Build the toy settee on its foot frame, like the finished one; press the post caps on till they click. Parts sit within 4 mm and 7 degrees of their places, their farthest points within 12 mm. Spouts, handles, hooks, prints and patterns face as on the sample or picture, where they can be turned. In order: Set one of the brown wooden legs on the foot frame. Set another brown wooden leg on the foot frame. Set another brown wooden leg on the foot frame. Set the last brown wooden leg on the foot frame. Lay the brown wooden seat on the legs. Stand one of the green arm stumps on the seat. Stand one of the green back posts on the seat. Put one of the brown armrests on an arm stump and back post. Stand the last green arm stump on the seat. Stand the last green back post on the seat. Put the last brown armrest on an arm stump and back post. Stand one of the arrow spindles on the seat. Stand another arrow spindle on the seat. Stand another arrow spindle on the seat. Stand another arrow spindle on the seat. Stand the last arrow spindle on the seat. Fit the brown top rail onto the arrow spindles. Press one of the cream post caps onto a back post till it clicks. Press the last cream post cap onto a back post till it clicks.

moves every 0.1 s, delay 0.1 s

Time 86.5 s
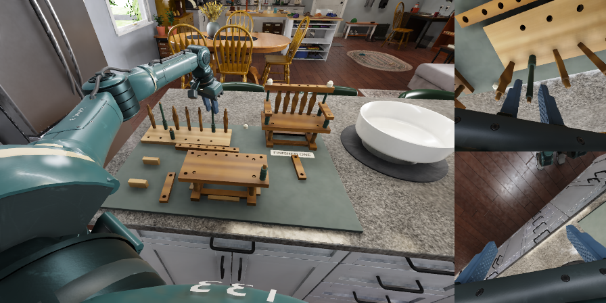C541 R611526243501600500419501558110e614506176 L484598419513597520419499559027e440544342 E536541

hold
hold
L500500499500500500473
hold
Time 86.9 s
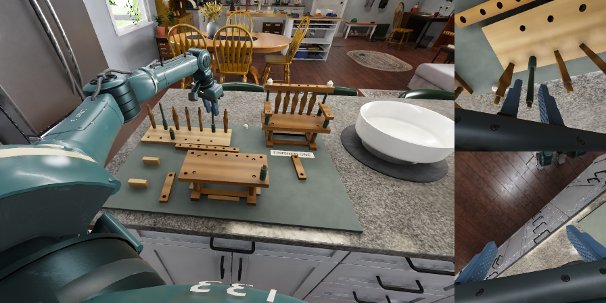C541 R611526243501600500419501558110e614506176 L484599419513597520419499559026e440545342 E536541

hold
hold
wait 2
L500499500
L500495500
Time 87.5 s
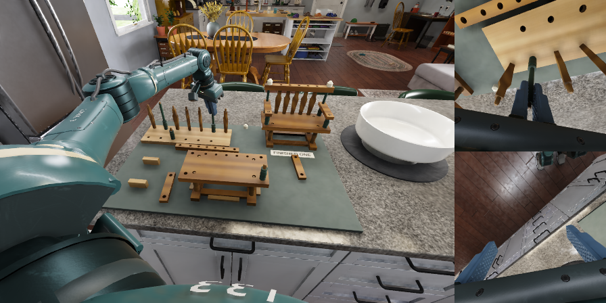C541 R611526243501600500419501558110e614506176 L484599419513597520419499559009e440545342 E536541

L500489500
L501481498
L503474494
L509472486
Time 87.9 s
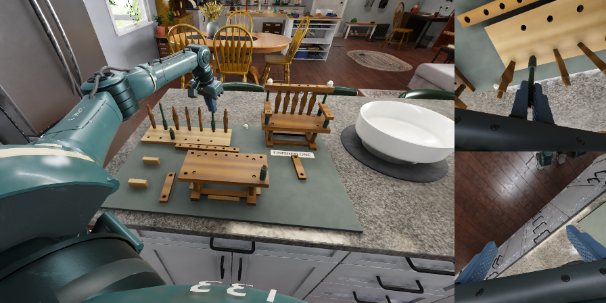C541 R611526243501600500419501558110e614506176 L484595419513597520419499559009e440544342 E536541

Re499500500 L515472478500499500500e488488497
L520472470e488488497
L523471464e488489496
L525473461
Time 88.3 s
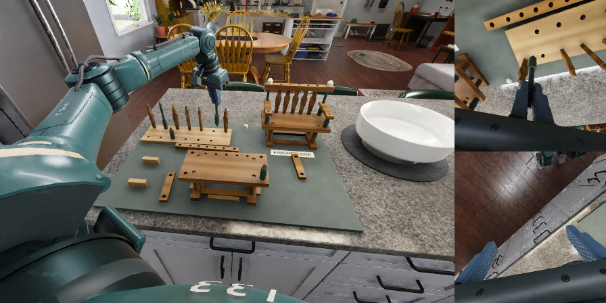C541 R611526243501600500419501558110e614506176 L489583411513597521418498558009e435539341 E536541

L526479461
L528487459
L529493457500500500500
L529498456
